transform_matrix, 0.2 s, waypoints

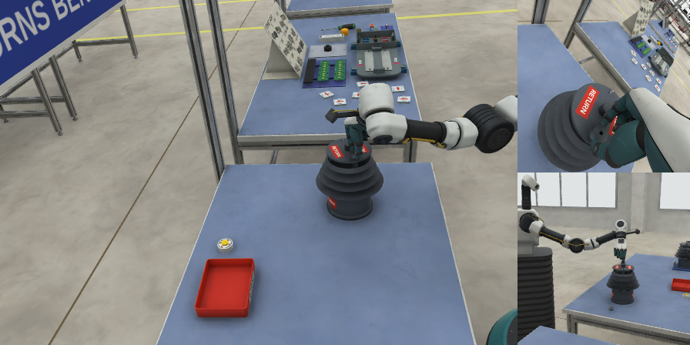R 561 -469 226, 0 0 -100, -30 -95 0, 11, tips 15 28 124, 15 65 125, 6 44 73, -10 41 64, -21 40 58. Base. Camera 1222 419 923, -32 -77 -56, -88 46 -12
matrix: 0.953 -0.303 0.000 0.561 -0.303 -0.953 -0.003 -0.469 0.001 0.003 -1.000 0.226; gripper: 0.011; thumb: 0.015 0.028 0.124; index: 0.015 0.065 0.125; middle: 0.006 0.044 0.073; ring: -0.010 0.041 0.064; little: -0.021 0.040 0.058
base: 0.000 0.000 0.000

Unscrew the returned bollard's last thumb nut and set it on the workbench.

matrix: 0.992 0.127 -0.001 0.561 0.127 -0.992 -0.001 -0.468 -0.001 0.001 -1.000 0.226; gripper: 0.000; thumb: 0.016 0.042 0.121; index: 0.017 0.050 0.121; middle: 0.006 0.044 0.070; ring: -0.010 0.041 0.060; little: -0.020 0.041 0.055
